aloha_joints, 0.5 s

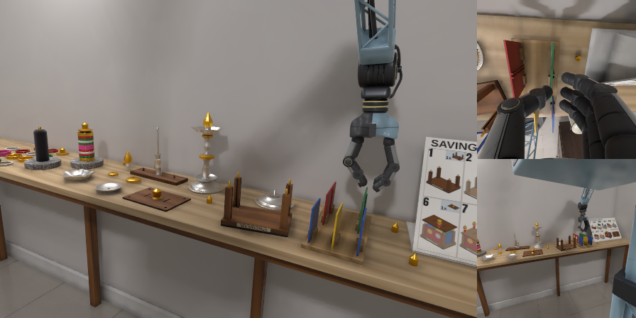R joints 57 75 22 63 -37 46 87, 639 -621 149, -4 -8 -100, -37 -93 9, 14, tips 0 -20 176, 30 18 178, 0 18 178, -30 18 178. Torso joints 788. Base. Camera -143 -328 363, 97 7 -23, 9 -99 6
[0.988, 1.318, 0.384, 1.100, -0.644, 0.810, 1.520, 0.09, 0.000, -0.020, 0.176, 0.030, 0.018, 0.178, 0.000, 0.018, 0.178, -0.030, 0.018, 0.178, 0.788, 0.000, 0.000, 0.000]

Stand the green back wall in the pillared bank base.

[0.976, 1.343, 0.377, 1.077, -0.642, 0.803, 1.522, 0.09, 0.000, -0.020, 0.176, 0.030, 0.018, 0.178, 0.000, 0.018, 0.178, -0.030, 0.018, 0.178, 0.787, 0.000, 0.000, 0.000]
